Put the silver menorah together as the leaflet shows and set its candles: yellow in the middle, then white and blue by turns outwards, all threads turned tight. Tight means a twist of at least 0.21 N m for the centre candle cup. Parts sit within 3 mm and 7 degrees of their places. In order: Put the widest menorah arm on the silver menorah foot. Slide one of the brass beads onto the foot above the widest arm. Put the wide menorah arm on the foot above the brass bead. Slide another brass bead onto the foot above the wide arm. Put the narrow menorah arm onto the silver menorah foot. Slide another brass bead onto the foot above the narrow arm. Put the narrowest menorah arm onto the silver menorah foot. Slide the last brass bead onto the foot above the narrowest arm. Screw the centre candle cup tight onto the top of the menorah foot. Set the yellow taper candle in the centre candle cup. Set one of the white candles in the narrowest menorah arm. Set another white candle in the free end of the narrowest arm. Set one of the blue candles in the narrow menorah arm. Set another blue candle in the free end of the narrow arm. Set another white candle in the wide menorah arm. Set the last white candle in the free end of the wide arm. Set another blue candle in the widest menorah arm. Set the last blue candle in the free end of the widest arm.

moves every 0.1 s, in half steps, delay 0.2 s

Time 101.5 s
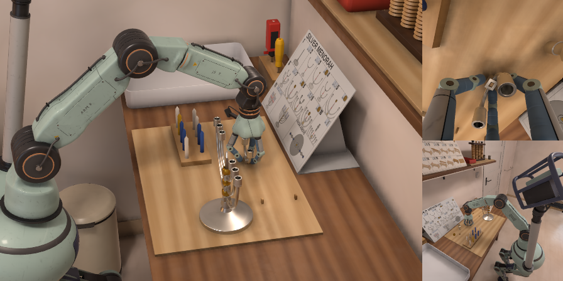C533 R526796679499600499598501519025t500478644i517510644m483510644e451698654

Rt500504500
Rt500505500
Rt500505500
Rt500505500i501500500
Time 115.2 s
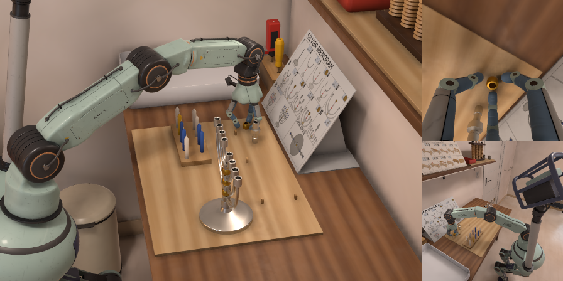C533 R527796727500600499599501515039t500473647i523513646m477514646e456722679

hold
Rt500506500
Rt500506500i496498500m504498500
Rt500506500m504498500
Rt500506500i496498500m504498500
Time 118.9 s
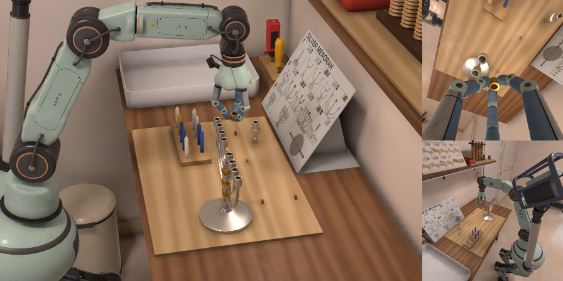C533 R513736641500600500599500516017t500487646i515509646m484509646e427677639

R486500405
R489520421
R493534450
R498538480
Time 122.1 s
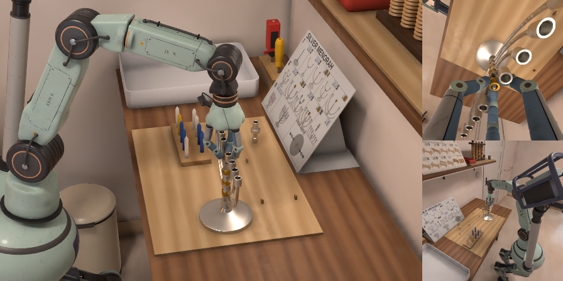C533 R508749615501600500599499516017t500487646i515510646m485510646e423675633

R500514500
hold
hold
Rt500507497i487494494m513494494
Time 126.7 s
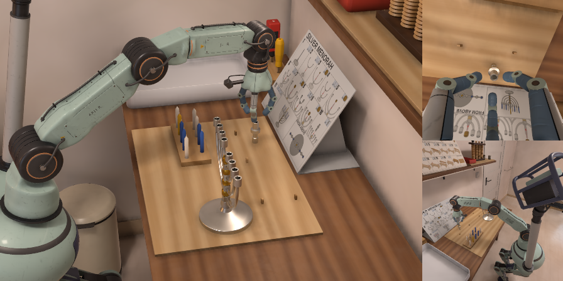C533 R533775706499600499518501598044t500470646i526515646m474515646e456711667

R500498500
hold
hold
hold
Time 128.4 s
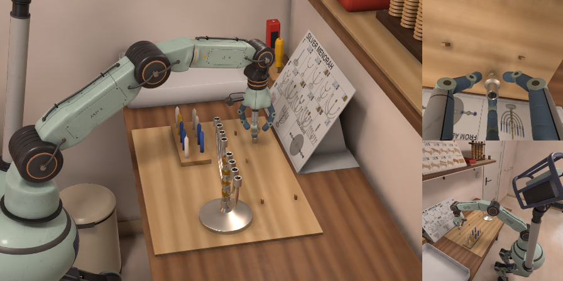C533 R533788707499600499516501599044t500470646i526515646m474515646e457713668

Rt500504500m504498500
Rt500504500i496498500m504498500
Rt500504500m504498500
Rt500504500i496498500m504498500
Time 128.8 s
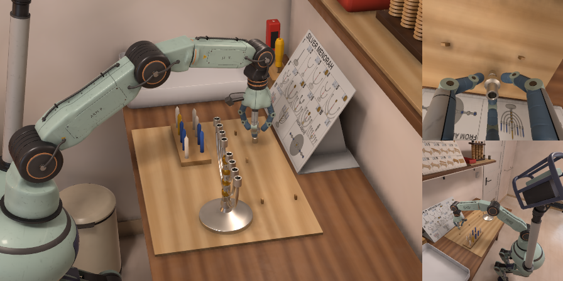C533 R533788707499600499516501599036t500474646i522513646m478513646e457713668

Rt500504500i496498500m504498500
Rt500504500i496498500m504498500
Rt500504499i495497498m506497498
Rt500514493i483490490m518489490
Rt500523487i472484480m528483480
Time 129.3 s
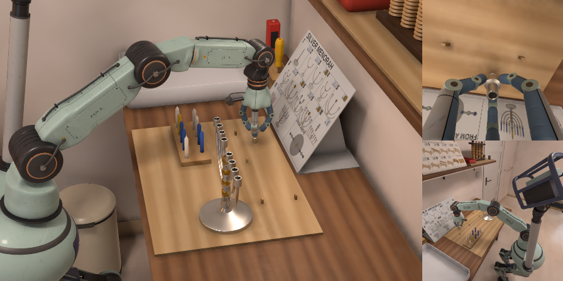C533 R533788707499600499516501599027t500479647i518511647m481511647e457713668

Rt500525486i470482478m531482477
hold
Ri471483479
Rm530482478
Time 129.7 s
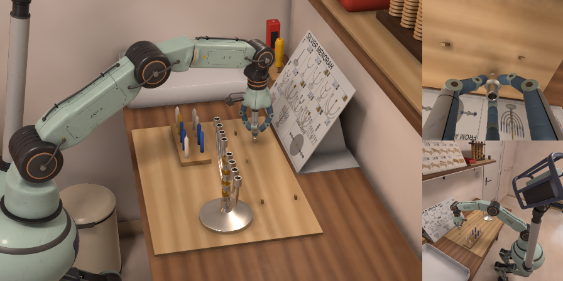C533 R533789707499600499516501599023t500481646i517510645m483510646e457713668

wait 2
R498478492500494500500
R496454480500488500500
R489434459500478500500
R483426440500470500500
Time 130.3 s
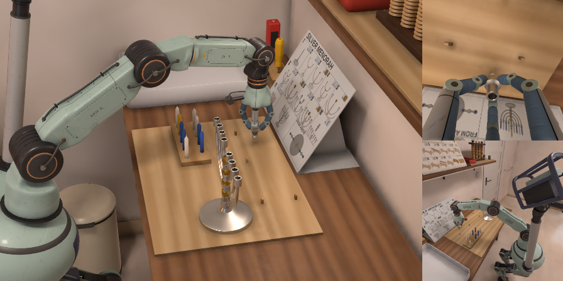C533 R533786706499600499513501599023t500481646i517510645m483510646e457712667

R480424427500466500500
R479428421500466500500
R479430419500466500500
R478432417500466500500
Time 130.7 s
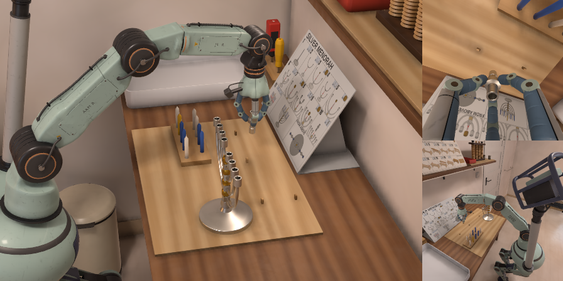C533 R529770692500600500490500600023t500481646i517510645m483510646e451700660

R478434417498466502500
R478434415498464502500
R478434417500464500500
R478436417500466500500
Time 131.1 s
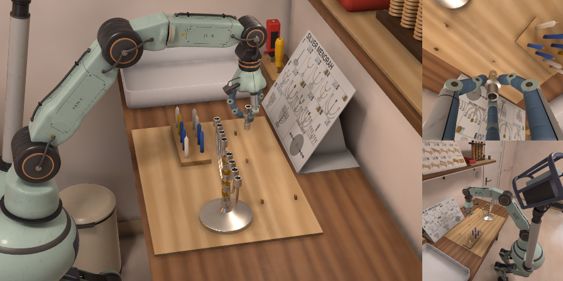C533 R525756674499600500465500594023t500481646i517510645m483510646e443689651

R478438415498466500500
R479438412498466500500
R477440413498466500500
R477442413500466500500
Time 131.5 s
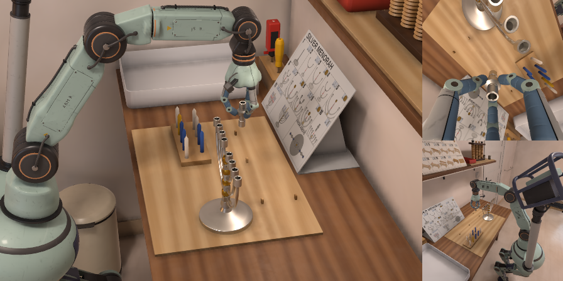C533 R520742656499600500442500582023t500481646i517510645m483510646e435682643

R477446411500466500500
R476450407498464500500
R476460405498466500500
R476470407498466500500i470484480
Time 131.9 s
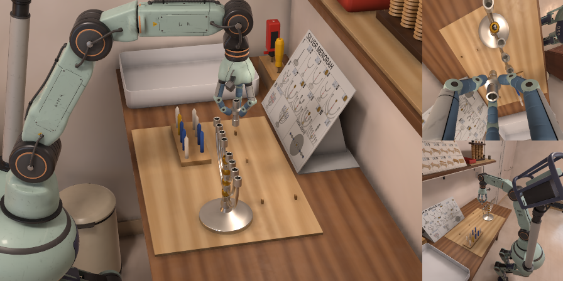C533 R514730637500600500423499564023t500481646i517510645m483510646e429678637

R479496419498470500500
R485522438498474500500
R491536465500482500500
R495536487500488500500
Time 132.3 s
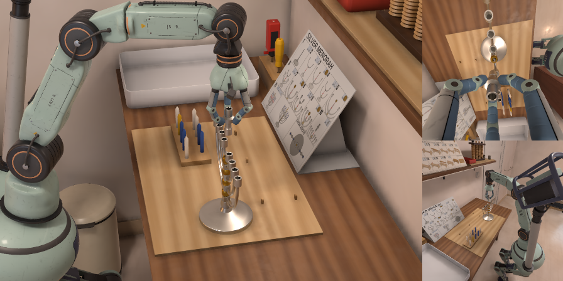C533 R509727618500600500410500545023t500481646i517510645m483510646e425676633

R499522496498494500500
R500508500
hold
hold
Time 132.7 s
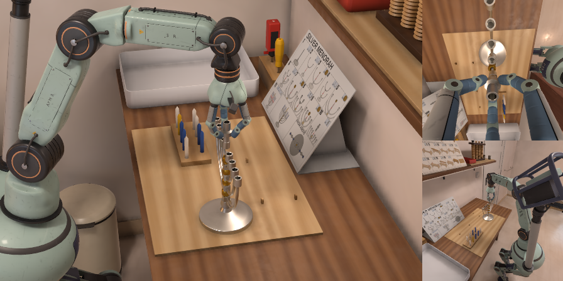C533 R509733615499600500407499537023t500481646i517510645m483510646e424675632

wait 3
R500502500
R502506502
R502508502
R502510502
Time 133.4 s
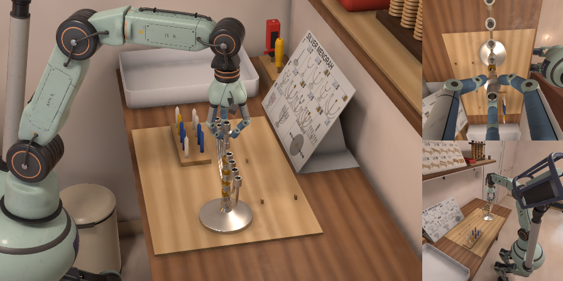C533 R509733615499600500407500537023t500481646i517510645m483510646e424675632

R500510500
R498510500
R498510500
R500510500
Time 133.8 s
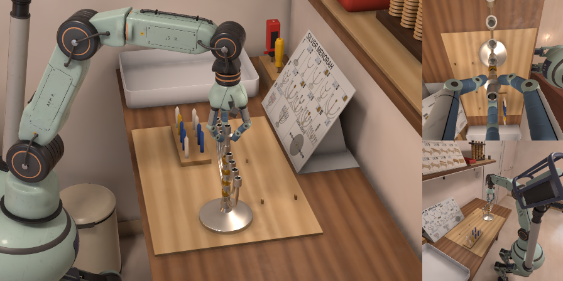C533 R509736615499600500407499537023t500481646i517510645m483510646e424675632

R502510500
R500512500
R498510500
hold
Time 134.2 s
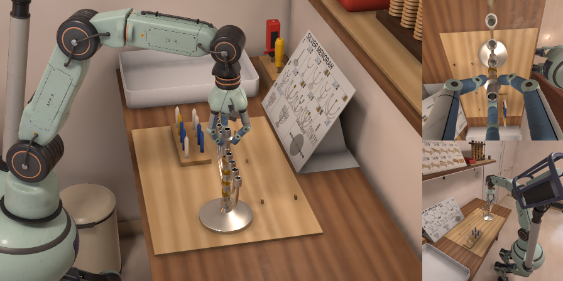C533 R509738615499600500407500537023t500481646i517510645m483510646e424675632

R500498500
hold
hold
hold
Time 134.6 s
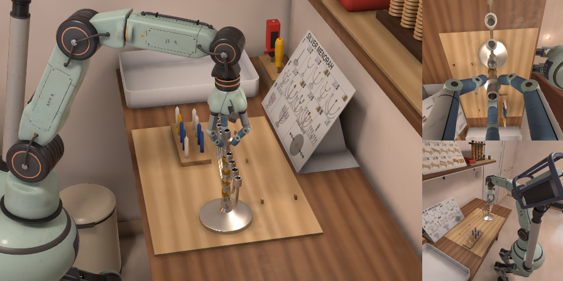C533 R509739615499600500407500537023t500481646i517510646m483510646e424675633

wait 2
R500500502500546500500
R500500502500592500500
R500500502500610500500
R500500502500612500500
R500500502500612500500
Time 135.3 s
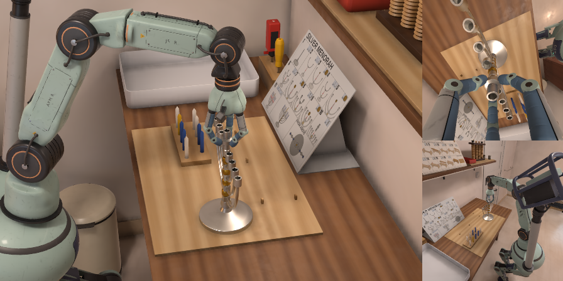C533 R509739615499600500432500573023t500481646i517510646m483510646e424675633

R500500500500612500500
R500500500500612500500
R502500502500612500500
R502500502500612500500
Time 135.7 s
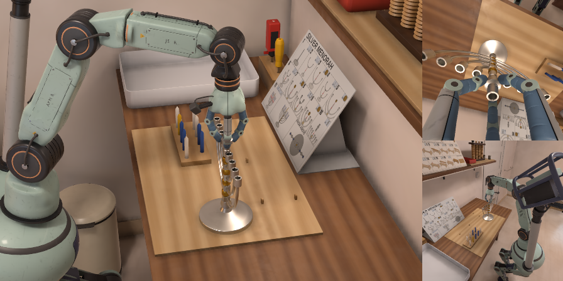C533 R509739615499600500508500600023t500481646i517510646m483510646e424675633

R500500500500610500500
R500500500500612500500
R502500500500612500500
R502500500500612500500
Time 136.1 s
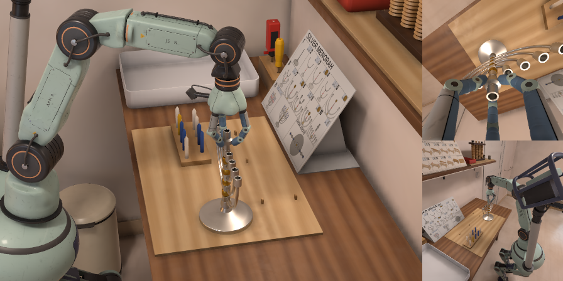C533 R509739615499600499580501560023t500481646i517510646m483510646e424675633

R500500500500612500500
R500500500500610500500
R500500500500612498500
R500500500500614498500
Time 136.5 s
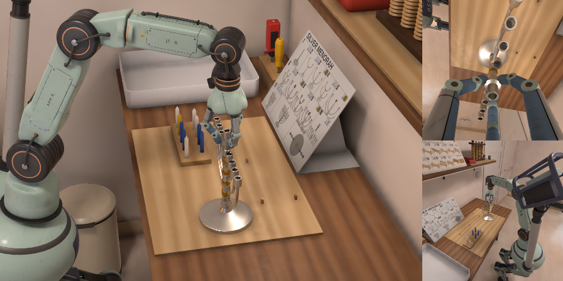C533 R509739615499600500598501481023t500481646i517510646m483510646e424675633

R500500500500612500500
R502500500502612500500i470485480m530481477
R500500500500612500500
R500500500500614500500
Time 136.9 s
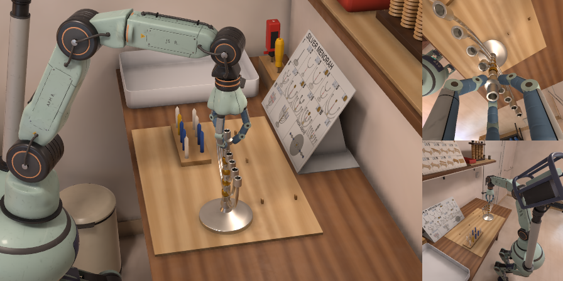C533 R509739615499600500552500415023t500481646i517510646m483510646e424675633

R500500500500612500500
R500500500500610500500
R500500500500612500500
R500500500500614500500
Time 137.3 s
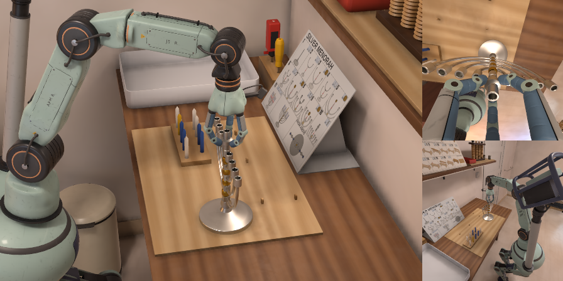C533 R509739615499600500471500404023t500481646i517510646m483510646e424675632

R500500500500612500500
R500500500498612500500
R500500502498604500500
R500500502500566500500
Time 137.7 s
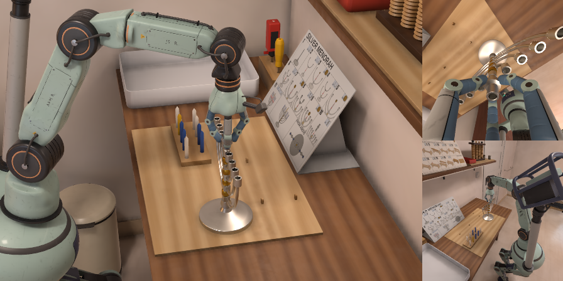C533 R509739615499600500410500457023t500481646i517510646m483510646e424675632

R500500500500524500500
hold
R500500502500500500500
Rt500518491i477488486m524486484
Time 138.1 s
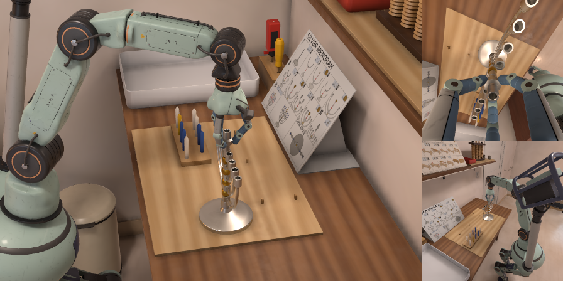C533 R509739615499600500400499496023t500481646i517510646m483510646e424675632

Rt500506497i492495496m509495496
Rt500499500i501500500m499500500
Rt500497500i502501500m497501500
Rt500496500i503502500m496502500
R500502500
hold
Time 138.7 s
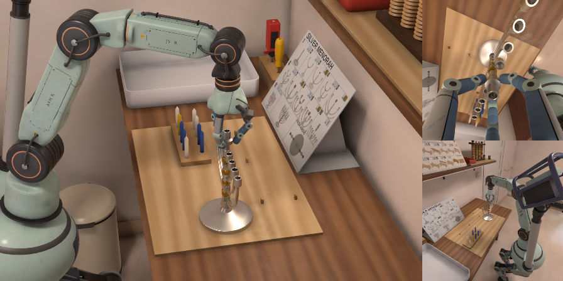C533 R509739615499600500400499496029t500478646i520511646m481511646e424675632

Rt500499500i501501500
R500500500500492500500t500499500i501501500m499501500
R500500500500454500500t500498500i502501500m499501500
R500500500500412500500
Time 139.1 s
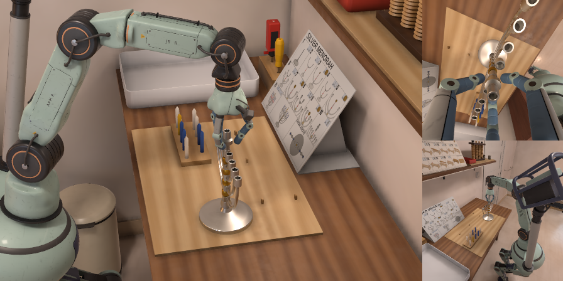C533 R509739615499600500400499495034t500475646i521513646m478513646e424675632

R500500500500392500500m499500500
R500498500500390500500
R500498500500388500500
R500500500500388500500
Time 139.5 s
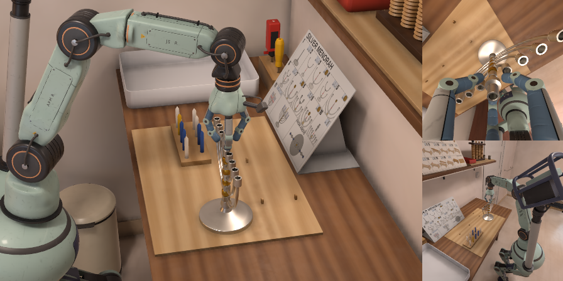C533 R509739615499600500423499437037t500474646i523514646m477513646e424675632

R500500500500386500500
R500500498500386500500
R500500498500388500500
R500500500500388500500
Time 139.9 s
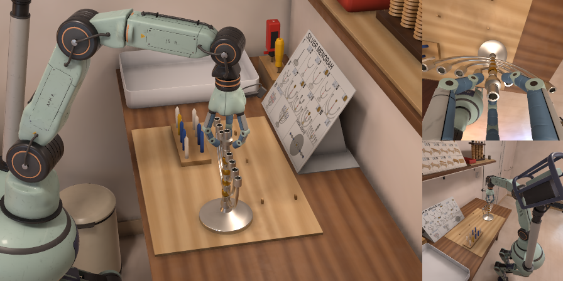C533 R509739615499600500496500400037t500474646i523514646m477513646e424675633

R500500500500388500500
R500500500500388500500
R500500500500390502500
R500500500500388502500
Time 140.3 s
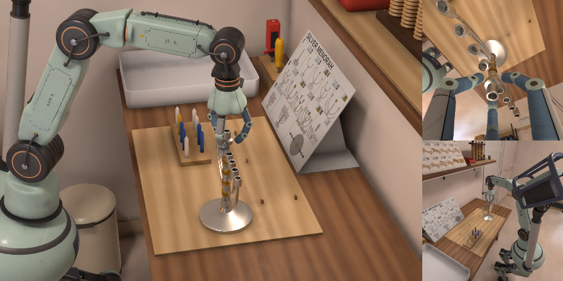C533 R509739615500600500571500430037t500474646i523514646m477513646e424675633

R500500500500386500500
R500500500500390500500
R500500500500390500500
R502500500500388500500
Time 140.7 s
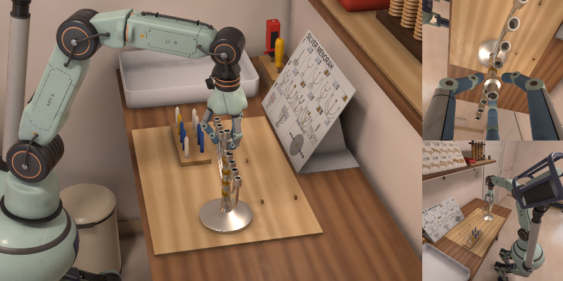C533 R509739615500600500600500506037t500474646i523514646m477513646e424675633

R500500500500386500500
R500500500500386500500
R500500500500388500500
R500500500500390500500
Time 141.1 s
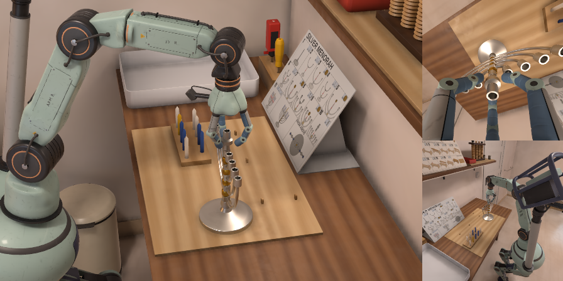C533 R509739615500600500562500579037t500474646i523514646m477513646e424675632

R500500500500388500500
R500500500500388500500t500503500i497498500m504498500
R500500500500388500500
R500498500500394500500t500503500m504498500
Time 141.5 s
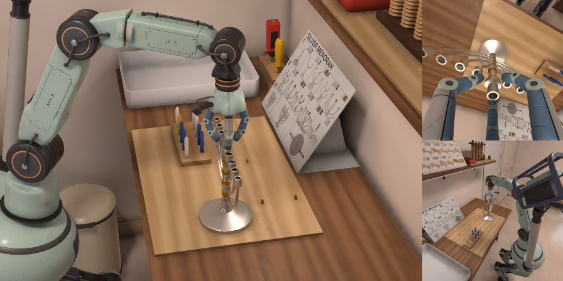C533 R509739615499600500484500599037t500474646i523514646m477513646e424675632

R500498500500434500500t500503500i497498500m504498500
Rt500503500i497498500m504498500
Rt500503501i497498501m501500500
Rt500501501i501500500m499500500
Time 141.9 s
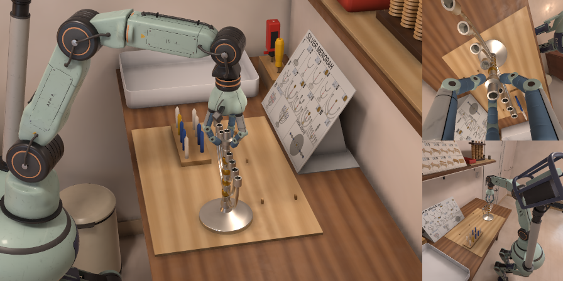C533 R509738615499600500430499572029t500478646i520512646m481511647e424675632

R500502500500508500500t500508496i488493494m513493493
R500502500500546500500t500516491i479488487m523487486
R500500500500588500500t500517491i477487486m524486485
R500500500500608500500m522487487
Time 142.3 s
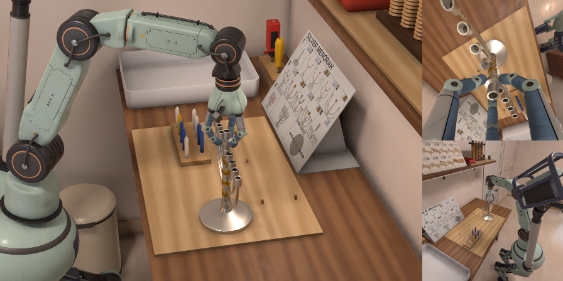C533 R509739615499600500435499576025t500480646i519510646m483510646e424675632

R500498500500612500500t500517492i476488486m524486486
R500498500500612500500t500520490i473486483m526485483
R500500500500612500500t500522488i470485480m529483480
R498500500500612500500t500523487i469484479m530483479
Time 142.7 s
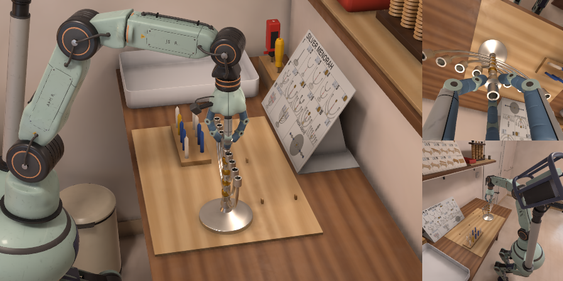C533 R509739615499600500509500600024t500480645i518510646m484509646e424675632

R500498500500612500500
R500498500500612500500
R500500500500610500500
R500500502500612500500
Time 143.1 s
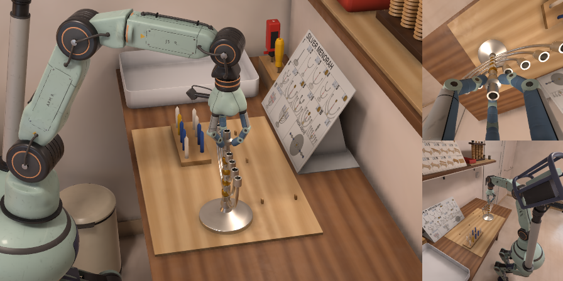C533 R509739615500600500580500560023t500480645i518509645m484509646e424675632

R500498502500612500500
R500500502500610500500
R500500502500612500500
R500500502500614500500
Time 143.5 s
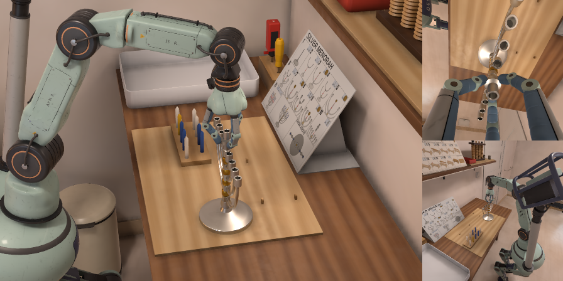C533 R509739615500600500600500492023t500480645i518509645m484509646e424675633

R500500502502614500500
R500500502502614500500
R502500500500612500500
R502500500500612500500
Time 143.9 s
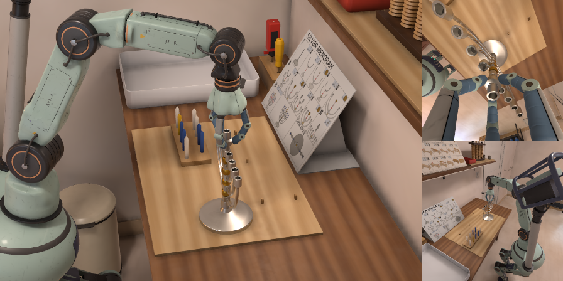C533 R509739615499600500551500414023t500481645i518510645m483509646e424675633

R502500502500612500500
R502500500500612500500
R502500500500612500500
R502500500500612500500
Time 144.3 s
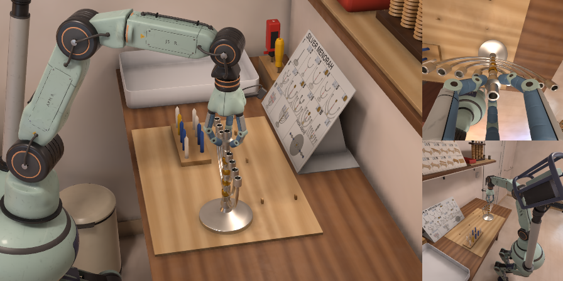C533 R509739615499600500471500404023t500481645i518510645m483509646e424675632

R502500500500614500500
R502500500500612500500
R500500500500604500500
R500500500500564500500
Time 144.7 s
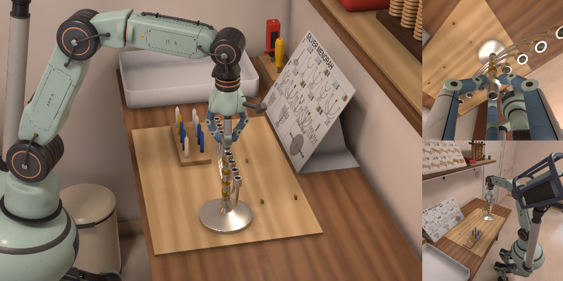C533 R509739615499600500409499458023t500481645i518510645m483509646e424675632

R500500500500524500500t500523487i469485479
Rt500521489i471487482m527484482
Rt500516492i477490487m521488487
Rt500512494i482492491m517491491
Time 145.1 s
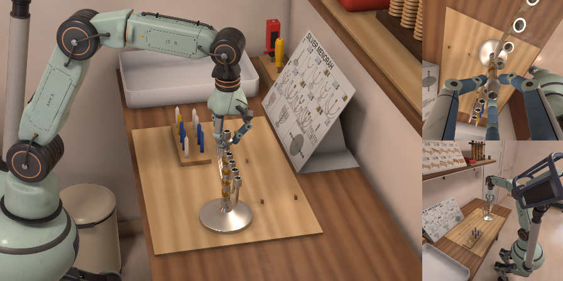C533 R509739615499600500400499497023t500481645i518510645m484509646e424675632

Rt500504498i494497497m506497497
Rt500499500i501500500m500501500
R500500500t500497500i502501500m498501500
Rt500497500i503502500m497502500
Ri502501500
Rm498502500
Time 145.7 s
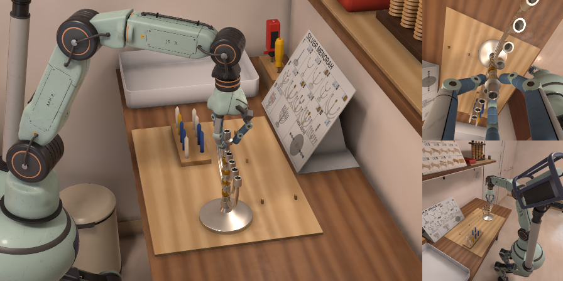C533 R509739615499600500400499496027t500479646i519511646m482510646e424675632

Rt500498500i501501500m498502500
R500500500500492500500m498501500
R500500500500454500500t500498501i501501501
R500500500500412500500
R500500500500392500500t500499501
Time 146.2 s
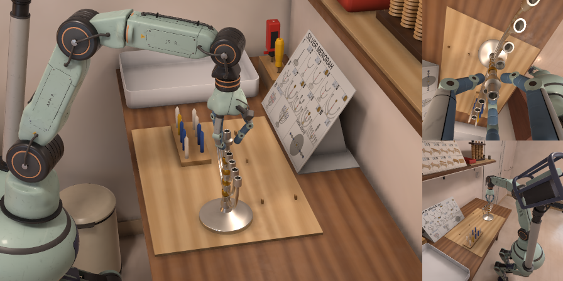C533 R509739615499600500400499495034t500475646i522512646m479513646e424675632

R500500498500388498500m499501500
R498500498500388498500
R498498498500388500500
R500498500500390500500
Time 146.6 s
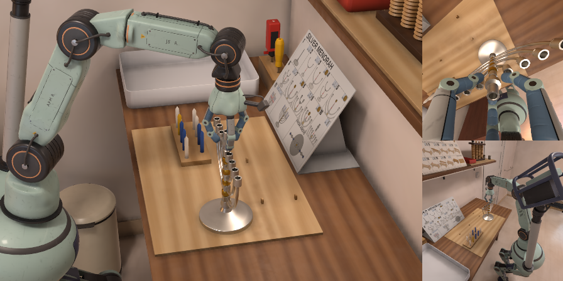C533 R509739615499600500430500429037t500473647i523513647m477513646e424675632

R502500500500390500500
R500500498500388500500
R500500498500388500500
R500500500500388500500
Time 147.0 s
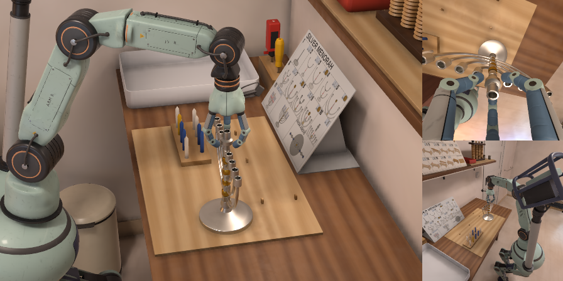C533 R509739615500600500506500400038t500473647i523513647m477514646e424675633

R502500500500388500500
R502500500500388500500
R502500498500388500500
R500500500500386500500
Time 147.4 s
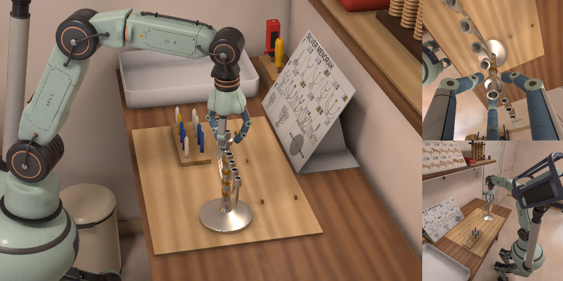C533 R509739615500600500578500437038t500473647i523513647m477514646e424675632

R500500500500388500500
R500500500500388500500
R502500500500388500500
R502500502500388500500
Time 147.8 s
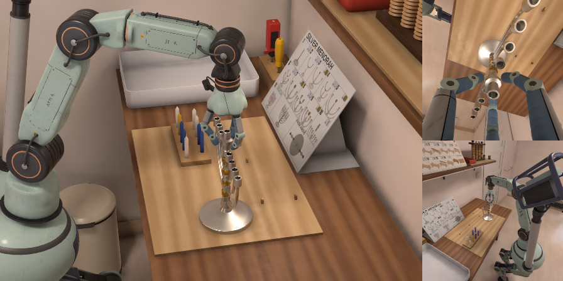C533 R509739615500600500599500517038t500473647i523513647m477514646e424675632

R500500502500388500500
R500500502500390500500
R500500500500390500500
R500500500500386500500
